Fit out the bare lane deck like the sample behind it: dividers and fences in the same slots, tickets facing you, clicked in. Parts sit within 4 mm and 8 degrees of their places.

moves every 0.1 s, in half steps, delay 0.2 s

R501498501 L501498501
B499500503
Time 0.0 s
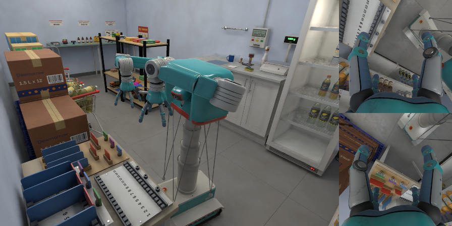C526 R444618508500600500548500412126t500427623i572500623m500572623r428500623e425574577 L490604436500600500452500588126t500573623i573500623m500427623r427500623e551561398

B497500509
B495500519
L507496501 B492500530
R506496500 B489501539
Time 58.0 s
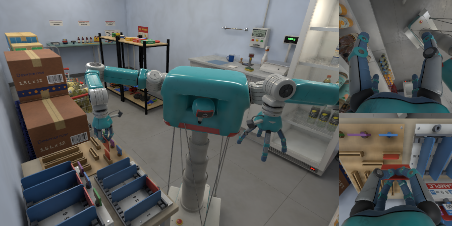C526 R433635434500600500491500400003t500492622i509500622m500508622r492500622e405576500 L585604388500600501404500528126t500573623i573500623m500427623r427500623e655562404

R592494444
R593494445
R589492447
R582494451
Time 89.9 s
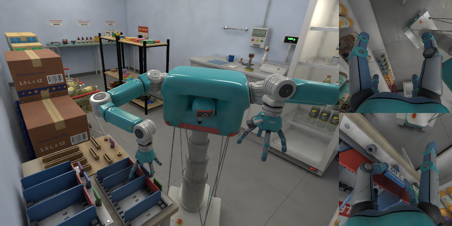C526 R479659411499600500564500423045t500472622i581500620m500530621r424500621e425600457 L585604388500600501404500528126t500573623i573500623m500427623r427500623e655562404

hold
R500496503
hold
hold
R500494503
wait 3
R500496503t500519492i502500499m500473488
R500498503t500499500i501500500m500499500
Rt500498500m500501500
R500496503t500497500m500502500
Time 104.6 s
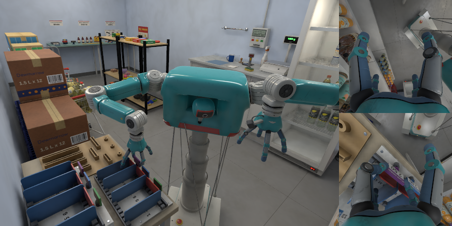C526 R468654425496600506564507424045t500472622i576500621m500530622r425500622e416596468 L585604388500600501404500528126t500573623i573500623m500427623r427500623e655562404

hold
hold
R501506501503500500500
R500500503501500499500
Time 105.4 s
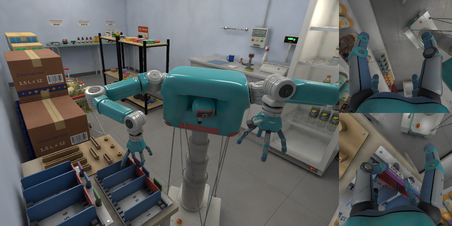C526 R468655425498600503564503423045t500472622i576500621m500530622r425500622e415597470 L585604388500600501404500528126t500573623i573500623m500427623r427500623e655562404

R499502501
R500502500
R501502501
R501504501
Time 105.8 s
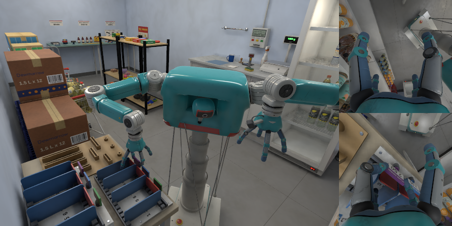C526 R468656425501600500564500423045t500472622i576500621m500530622r425500622e413597473 L585603388500600501404500528126t500573623i573500623m500427623r427500623e655562404

hold
hold
hold
R500502503t500519492i499500500m500472487
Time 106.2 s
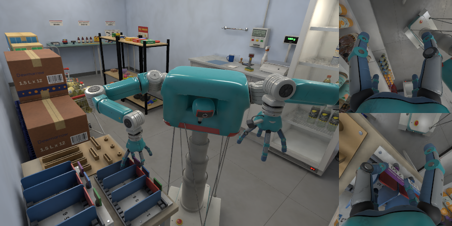C526 R468656425501600500564499423045t500472622i576500621m500530622r425500622e413597473 L585603388500600501404500528126t500573623i573500623m500427623r427500623e655562404

R499500504t500501500i501500500m500499500
Rt500498500i501500500m500501500
R499498504t500497500i501500500m500502500
R497498506t500497500i499500500m500503500
Rt500494500i505500497m500505500r494500497
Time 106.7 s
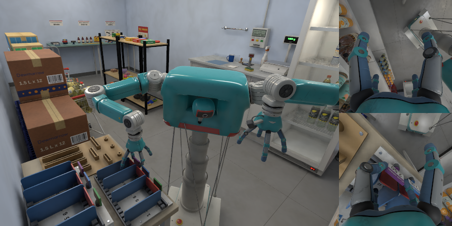C526 R468656425501600500564499423050t500469623i577500621m500532623r425500622e413597473 L585604388500600501404500528126t500573623i573500623m500427623r427500623e655562404

R499494501i511500494m500505500r487500493
R499490501i514500492m500505500r486500492
R500484500t500498500i512500492r487500491
R503478500t500504500i510500492m500501500r489500492
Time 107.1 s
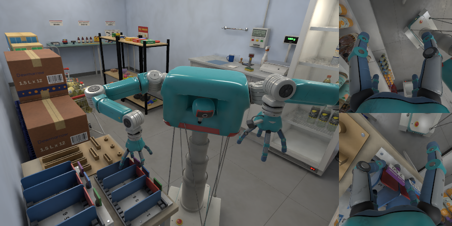C526 R467656426501600500564500423060t500464623i583500618m500537623r418500618e413597474 L585604388500600501404500528126t500573623i573500623m500427623r427500623e655562404

R506476497500498503500t500511500i507500494r492500494
R507482493
R506490494t500511500
Rt500502499m500493499
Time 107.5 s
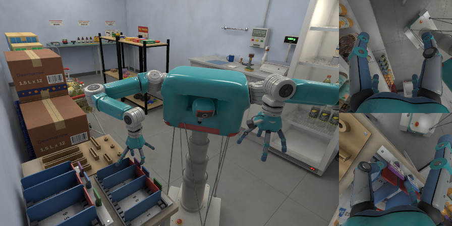C526 R467652425500600500565500424060t500467623i594500611m500539623r405500610e413595473 L585603388500600501404500528126t500573623i573500623m500427623r427500623e655562404

Rt500512495i497500502m500475494r502500502
Rt500504501i501500500m500494501r500500499
Rt500501502m500491502
R500500500t500497502m500497502r499500499
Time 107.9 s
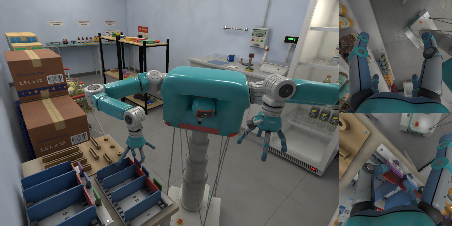C526 R468651425500600501565501424035t500479620i594500610m500528621r404500609e414595471 L585604388500600501404500528126t500573623i573500623m500427623r427500623e655562404

Rt500512494i498500502m500479492r500500499
Rt500501500i501500500m500497500r498500498
R500498503t500506498i499500501m500491497
Rt500513494i497500502m500481490r499500499
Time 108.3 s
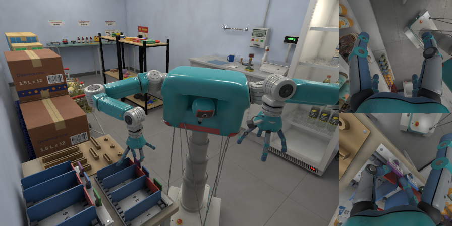C526 R468651424500600501565501424020t500484620i595500609m500517620r407500611e414595471 L585604388500600501404500528126t500573623i573500623m500427623r427500623e655562404

Rt500496502i501500499m500503502r498500498
R501498501m500508504
Ri502500498r496500496
Ri503500497
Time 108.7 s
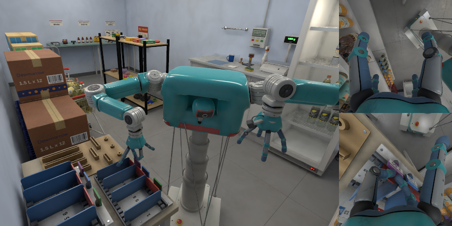C526 R468651425500600501565501424008t500488620i592500612m500509618r408500612e414595471 L585604388500600501404500528126t500573623i573500623m500427623r427500623e655562404

Ri503500497
R501504501i502500498
R501508501
R500514503i502500498
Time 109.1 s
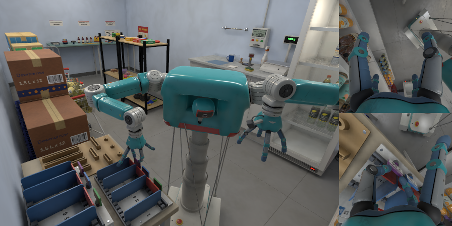C526 R468652425500600500565501424027t500480623i593500611m500520623r408500612e414595471 L585604388500600501404500528126t500573623i573500623m500427623r427500623e655562404

R499520501i502500498
R499526501i502500498
R500530503i505500496
Rt500506498i504500497m500492497r497500497
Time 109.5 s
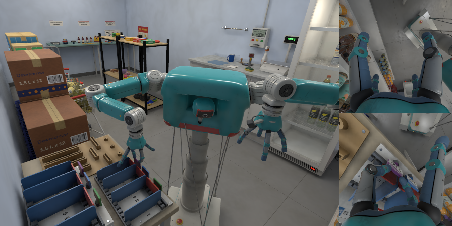C526 R468652424499600500565500424028t500479622i591500613m500520622r408500612e414596471 L585603388500600500404500528126t500573623i573500623m500427623r427500623e655562404

Rt500509497m500488496
R499518501t500506498m500492497
R501502499t500499501i501500499m500503501
R503488497t500493503i502500498m500512504r494500495
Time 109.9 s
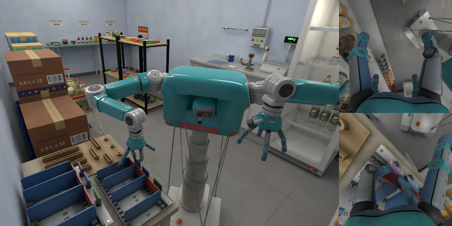C526 R468653425498600501565502424018t500482620i594500610m500513619r408500612e414596471 L585603389500600500404500528126t500573623i573500623m500427623r427500623e655562404

R503480500t500492503m500512504
R500478503
R500484503m500504501r498500498
hold
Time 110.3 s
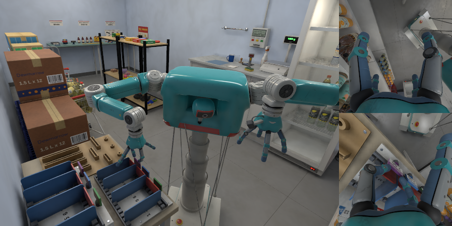C526 R468651425500600501565501424032t500476623i596500609m500522622r405500609e414595471 L585604388500600501404500528126t500573623i573500623m500427623r427500623e655562404

hold
R500496500
hold
R501496501
hold
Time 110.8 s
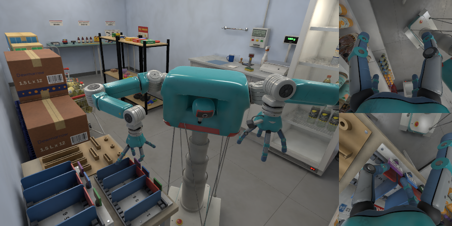C526 R468649425500600501565501424036t500475623i597500608m500524623r404500608e414594471 L585603388500600501404500528126t500573623i573500623m500427623r427500623e655562404

Rt500496500m500505500
R501488501t500488500m500513500
R500476503t500480500m500521500
R503458506t500475500m500526500
R507442513t500473500m500529500
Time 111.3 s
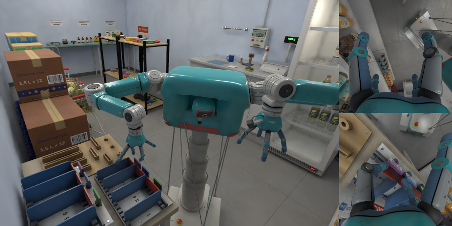C526 R468648425500600501565501424049t500468623i597500608m500531623r404500608e414594471 L585604388500600501404500528126t500573623i573500623m500427623r427500623e655562404

R518430531t500472500m500529500
R527428545t500479499m500523499e500454500
R531440549e501460499
R528456546e503476497
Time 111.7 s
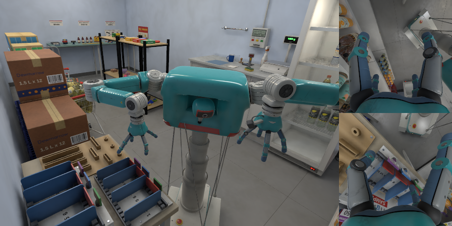C526 R471635429500600500565500424116t500435624i597500608m500564624r404500608e413588471 L585604388500600501404500528126t500573623i573500623m500427623r427500623e655562404

R519470535
R512482522
R507490510
hold
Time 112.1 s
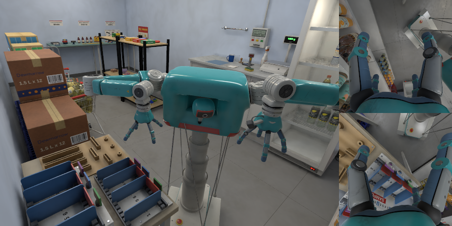C526 R476626437500600500565500424126t500427623i597500608m500573623r404500608e413581471 L585604388500600501404500529126t500573623i573500623m500427623r427500623e655562404

hold
hold
hold
hold
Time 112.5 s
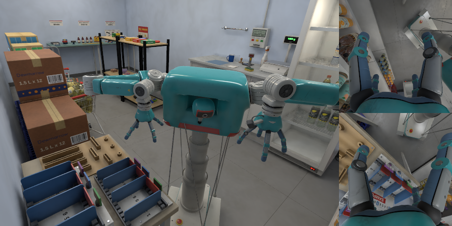C526 R477626438500600500565500424126t500427623i597500608m500573623r404500608e413581471 L585604388500600501404500528126t500573623i573500623m500427623r427500623e655562404

hold
hold
hold
hold
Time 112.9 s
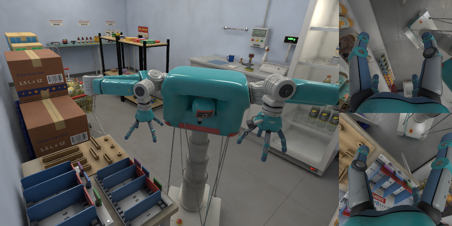C526 R477626438500600501565500424126t500427623i597500608m500573623r404500608e413581471 L585604388500600501404500528126t500573623i573500623m500427623r427500623e655562404

done
